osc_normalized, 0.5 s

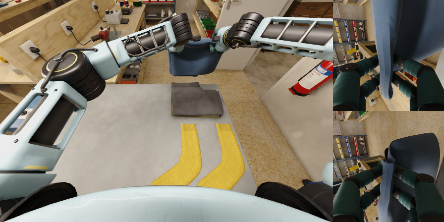R 701 -241 406, 85 1 -53, -53 2 -85, 1, tips 18 -10 129, 19 7 129, -19 5 129, -19 -13 129. L 701 -47 407, 85 -1 -53, -53 -1 -85, 4, tips 19 9 128, 19 -11 129, -19 -11 131, -19 7 129. Base. Head 0 55. Camera 128 -6 662, 57 0 -82, 0 -100 0

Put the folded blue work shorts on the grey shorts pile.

[0.000, 0.012, 0.003, 0.000, 0.000, 0.000, 0.99, 0.000, 0.000, 0.000, 0.000, 0.000, 0.000, 0.000, 0.000, 0.000, 0.000, 0.000, 0.000, 0.001, 0.012, 0.001, 0.000, 0.000, 0.000, 1.00, 0.000, 0.000, 0.000, 0.000, 0.000, 0.000, 0.000, 0.000, 0.000, 0.000, 0.000, 0.000, 0.010, -0.174, 0.000, 0.000, 0.000]
